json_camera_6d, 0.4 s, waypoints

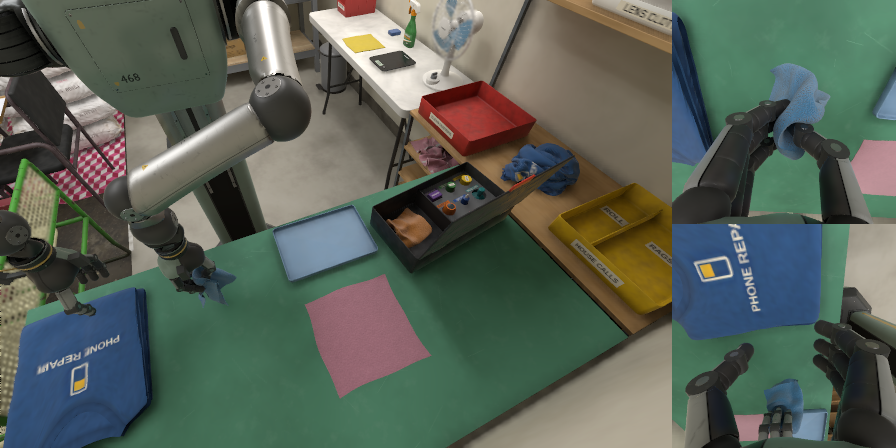R -553 153 683, 0 59 80, -36 -75 56, 70, tips 0 -45 145, 23 42 147, 0 43 147, -23 43 147. L -338 138 749, -1 59 81, 91 -33 25, 1, tips 0 10 146, 23 -1 146, 0 -9 148, -23 -1 145. Base. Camera 820, 0 -59 -81
{"right": {"position": [-0.553, 0.153, 0.683], "rotation": [-0.935, 0.285, -0.212, -0.355, -0.752, 0.555], "gripper": 0.070, "thumb": [0.000, -0.045, 0.145], "index": [0.023, 0.042, 0.147], "middle": [0.000, 0.043, 0.147], "ring": [-0.023, 0.043, 0.147]}, "left": {"position": [-0.338, 0.138, 0.749], "rotation": [-0.412, -0.739, 0.533, 0.911, -0.326, 0.252], "gripper": 0.001, "thumb": [0.000, 0.010, 0.146], "index": [0.023, -0.001, 0.146], "middle": [0.000, -0.009, 0.148], "ring": [-0.023, -0.001, 0.145]}, "base": [0.000, 0.000, 0.000]}

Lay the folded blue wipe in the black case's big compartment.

{"right": {"position": [-0.553, 0.153, 0.683], "rotation": [-0.935, 0.285, -0.212, -0.355, -0.752, 0.555], "gripper": 0.070, "thumb": [0.000, -0.045, 0.145], "index": [0.023, 0.042, 0.147], "middle": [0.000, 0.043, 0.146], "ring": [-0.023, 0.043, 0.147]}, "left": {"position": [-0.338, 0.125, 0.733], "rotation": [-0.411, -0.741, 0.532, 0.912, -0.325, 0.251], "gripper": 0.000, "thumb": [0.000, -0.005, 0.139], "index": [0.023, 0.003, 0.144], "middle": [0.000, 0.002, 0.144], "ring": [-0.023, 0.002, 0.144]}, "base": [0.000, 0.000, 0.000]}
